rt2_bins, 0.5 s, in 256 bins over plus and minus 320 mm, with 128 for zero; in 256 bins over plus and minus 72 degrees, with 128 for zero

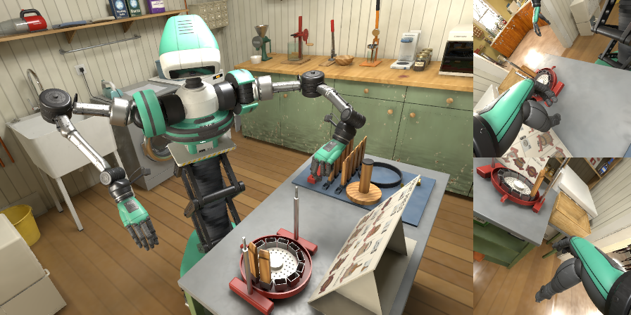R 366 -346 136, 0 -1 -100, 96 26 0, 96, tips 15 -12 123, 21 105 125, 4 106 125, -12 107 122, -28 104 102. L 500 280 207, 2 1 -100, 3 100 1, 24, tips 15 -27 124, 24 -66 125, 7 -66 125, -10 -40 66, -22 -39 60. Base. Camera 1156 -315 808, -80 33 -50, 43 90 -10

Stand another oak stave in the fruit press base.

0 128 128 128 128 128 128 0 128 128 128 128 128 128 128 128 128 128 128 128 128 128 128 93 170 127 127 128 58 192 128 128 128 128 128 128 128 128 128 128 128 128 128 128 128 128 128 128
